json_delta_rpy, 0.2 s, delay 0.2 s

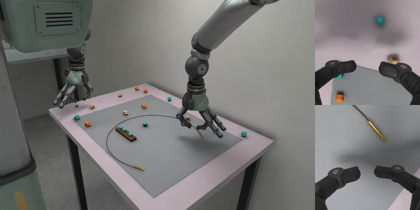R 444 -218 50, 3 -4 -100, 41 -91 4, 18, tips 0 -19 129, 23 102 130, 0 17 131, -23 99 132. L 225 273 48, -8 -2 -100, 98 17 -8, 29, tips 0 25 129, 23 -103 129, 0 -23 131, -23 -103 129. Base. Camera -137 -668 487, 60 67 -43, 75 -66 2

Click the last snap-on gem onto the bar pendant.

{"right": {"position": {"x": 22.7, "y": 3.4, "z": -2.0}, "rotation": {"roll": -0.7, "pitch": -0.2, "yaw": 11.8}}, "left": {"position": {"x": -0.9, "y": 9.0, "z": 0.3}, "rotation": {"roll": 0.2, "pitch": -0.4, "yaw": 0.5}}}
